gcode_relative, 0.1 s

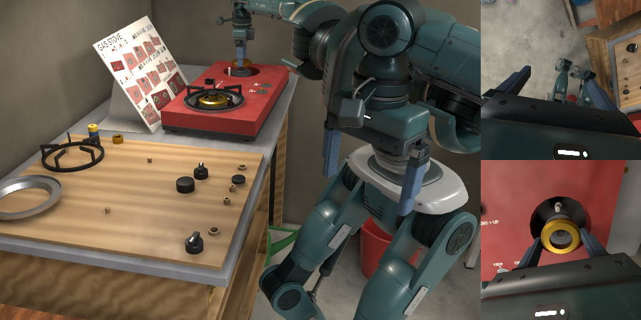R -52 -780 117, 0 0 -100, -59 -80 0, 73. L 315 272 269, 0 0 -100, 22 -98 0, 110. Base. Camera 699 643 586, -41 -78 -48, -89 46 0

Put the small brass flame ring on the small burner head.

T1 G91 G1 X-0.2 Y-0.1 Z-5.0 A0.0 B0.0 C0.0 S63.1
